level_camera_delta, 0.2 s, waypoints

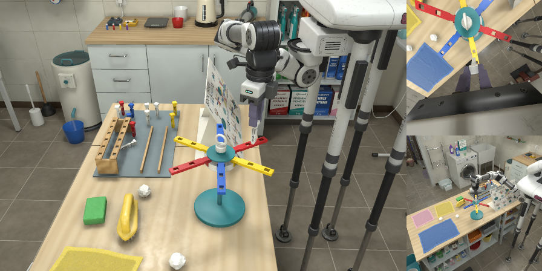R 133 499 799, 0 100 0, 52 0 86, 19. Base. Camera 1741, 0 57 82, 100 1 0

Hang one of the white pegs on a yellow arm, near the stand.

R498542501500501500481 B500500500
